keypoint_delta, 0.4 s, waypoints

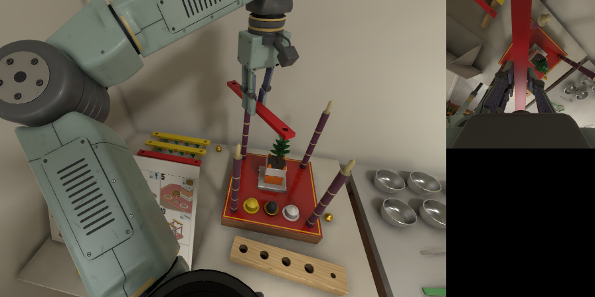R 76 241 402, -1 100 0, 90 1 44, 22. Base. Head -14 44. Camera 1345, 0 70 72, 100 0 0

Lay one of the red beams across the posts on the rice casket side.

R618478467507500519498499481 B500500500
